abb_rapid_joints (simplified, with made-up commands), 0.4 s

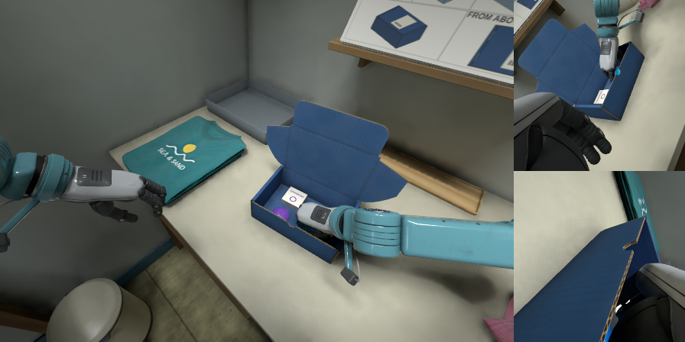R joints 66 51 -91 127 17 -59 29, 450 -148 818, 36 -25 -90, 57 82 0, 58, tips 15 -4 125, 15 93 127, 6 45 63. L joints 28 62 -12 135 86 -73 -20, 386 214 969, 13 -6 -99, -36 93 -10, 27, tips 15 -26 124, 21 -68 126, 4 -68 125. Torso joints 273. Base. Head 0 47. Camera 162 0 1327, 68 0 -73, 0 -100 0
T_ROB_R: MoveAbsJ [66.2,51.0,-91.1,126.8,16.7,-58.8,28.9], v10, fine, tool0;
T_ROB_R: g_MoveTo 57.8;
T_ROB_R: Set_thumb [14.9,-4.0,124.9];
T_ROB_R: Set_index [14.9,93.0,127.2];
T_ROB_R: Set_middle [6.4,44.6,62.6];
T_ROB_L: MoveAbsJ [28.1,61.9,-11.6,134.8,85.9,-72.8,-20.2], v10, fine, tool0;
T_ROB_L: g_MoveTo 27.5;
T_ROB_L: Set_thumb [14.6,-25.5,123.9];
T_ROB_L: Set_index [21.5,-68.1,125.5];
T_ROB_L: Set_middle [3.8,-67.9,125.2];
Set_torso [272.6];
Set_base [0.0,0.0,0.0];
Set_head [-0.1,47.1];

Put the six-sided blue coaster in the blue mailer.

T_ROB_R: MoveAbsJ [66.4,51.1,-90.9,127.2,17.0,-59.2,28.8], v10, fine, tool0;
T_ROB_R: g_MoveTo 59.2;
T_ROB_R: Set_thumb [14.0,-6.6,125.0];
T_ROB_R: Set_index [14.9,97.4,126.0];
T_ROB_R: Set_middle [6.4,44.6,63.5];
T_ROB_L: g_MoveTo 27.9;
T_ROB_L: Set_thumb [14.7,-24.7,124.2];
T_ROB_L: Set_index [21.4,-68.0,125.5];
T_ROB_L: Set_middle [3.8,-68.1,125.2];
Set_base [0.1,0.2,0.0];
